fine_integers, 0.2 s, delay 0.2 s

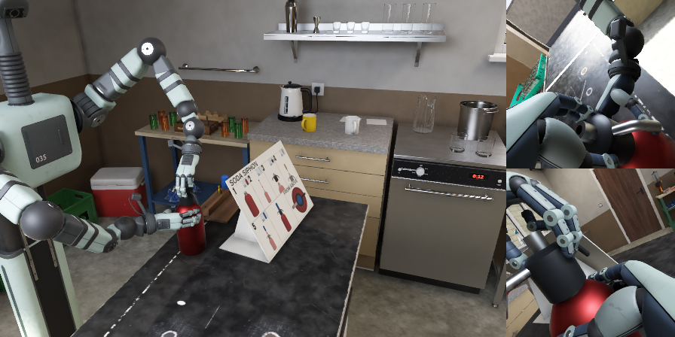R 447 194 159, 0 99 -14, 100 0 1, 77, tips 13 -3 105, 19 84 106, 5 89 105, -10 89 102. L 451 199 228, 0 0 -100, -27 96 0, 43, tips 13 -11 104, 20 -66 105, 4 -66 105, -9 -36 47. Base. Camera 1128 -721 788, -39 83 -40, 91 42 -2
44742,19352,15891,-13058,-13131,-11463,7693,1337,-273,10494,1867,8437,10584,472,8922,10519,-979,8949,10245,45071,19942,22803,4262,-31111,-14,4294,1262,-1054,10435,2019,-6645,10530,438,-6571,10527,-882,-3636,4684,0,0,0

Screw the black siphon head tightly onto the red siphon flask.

44789,19247,15427,-13163,-13125,-11337,6183,932,3341,10296,1631,7632,10783,416,7998,10607,-946,7683,10464,44914,19996,22597,-9145,-29965,98,2797,1520,-3158,10086,1909,-5553,10421,537,-5825,10326,-906,-3563,4660,-13,12,-1
